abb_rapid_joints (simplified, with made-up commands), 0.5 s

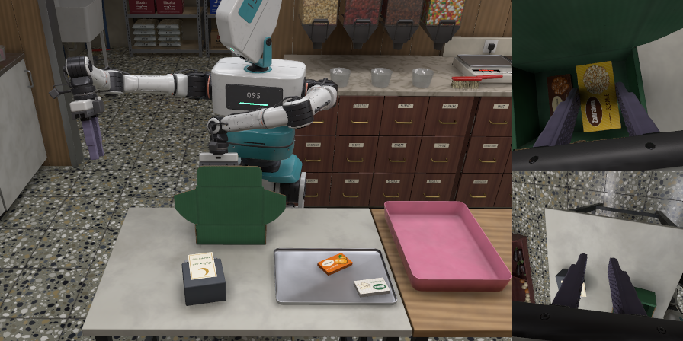R joints 105 58 -75 71 95 -103 -83, 545 -406 365, 24 18 -95, -96 -13 -27, 32. L joints 101 -9 -107 103 75 -83 -55, 379 -77 128, 40 8 -91, 19 -98 0, 54. Torso joints 392. Base. Camera 1755 297 1072, -85 -15 -50, -18 98 1
T_ROB_R: MoveAbsJ [104.8,58.3,-74.8,71.2,95.3,-102.5,-82.7], v10, fine, tool0;
T_ROB_R: g_MoveTo 32.4;
T_ROB_L: MoveAbsJ [100.5,-8.6,-107.0,103.4,75.4,-82.9,-54.8], v10, fine, tool0;
T_ROB_L: g_MoveTo 53.9;
Set_torso [391.8];
Set_base [0.0,0.0,0.0];

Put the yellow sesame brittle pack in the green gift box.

T_ROB_L: MoveAbsJ [98.0,-9.2,-109.7,102.3,72.6,-81.1,-54.1], v40, fine, tool0;
T_ROB_L: g_MoveTo 51.8;
Set_base [0.1,0.0,0.0];
